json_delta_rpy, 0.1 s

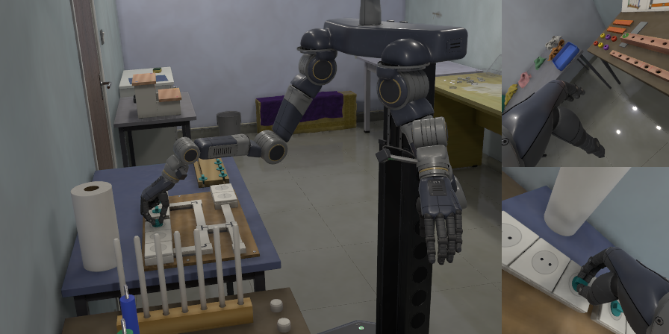R 650 -239 61, -1 0 -100, 97 -23 -1, 6, tips 15 37 124, 23 59 125, 6 58 125, -11 43 56, -22 42 51. L 268 538 216, 0 0 -100, -50 -87 0, 96, tips 15 12 123, 21 -106 124, 4 -106 125, -13 -107 122, -28 -104 102. Base. Camera 1021 1361 772, -38 -87 -33, -91 42 -6

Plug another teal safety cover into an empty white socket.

{"right": {"position": {"x": 0.0, "y": 0.1, "z": -0.8}, "grip": 0.05, "thumb": {"thumb_x": 0.0, "thumb_y": -5.2, "thumb_z": 1.1}, "index": {"index_x": 0.0, "index_y": 3.0, "index_z": 1.0}, "middle": {"middle_x": -0.1, "middle_y": 3.0, "middle_z": 1.0}}, "left": {"position": {"x": -0.4, "y": -0.1, "z": 0.2}}}
